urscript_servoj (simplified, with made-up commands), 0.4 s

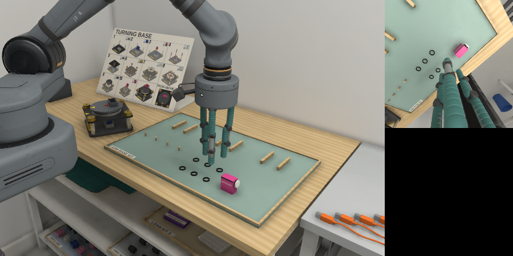R joints -40 91 41 93 -15 54 -61, 433 -216 894, -1 0 -100, -8 -100 0, 38. Torso joints 754. Camera -171 -648 1319, 69 58 -43, 64 -77 1
servoj([-0.6986, 1.5928, 0.7120, 1.6258, -0.2572, 0.9412, -1.0569])
rq_move(179)
set_torso([0.754])

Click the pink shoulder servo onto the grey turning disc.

servoj([-0.5792, 1.5518, 0.7808, 1.5514, -0.2516, 0.9366, -1.2219])
